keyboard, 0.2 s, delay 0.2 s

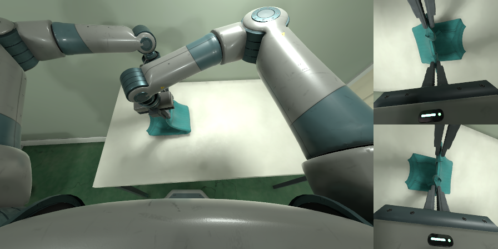R -88 493 360, 16 94 31, 98 -19 5, 7. L -97 493 483, 18 98 -2, -98 18 -5, 7. Base. Head 0 57. Camera 636, 0 84 54, 100 0 0

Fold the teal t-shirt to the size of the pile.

R> a14 f16 l1 x1 L> a15 f16 s1 l1 x1
